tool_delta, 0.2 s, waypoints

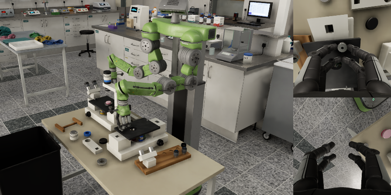R -272 878 2273, 0 100 0, 5 0 -100, 35, tips 18 -26 146, 18 25 147, -18 25 147, -18 -26 147. L -124 821 1478, 0 100 0, -52 0 85, 22, tips 18 19 147, 18 -19 147, -18 -7 143, -18 7 143. Base. Camera 976, 1 39 92, 100 -2 0

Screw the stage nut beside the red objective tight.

R500500500501501499499t500500501i500500500m500500500r500500500 L503509501500500439502t500500500i500498500m500499500r500501500 B500501500
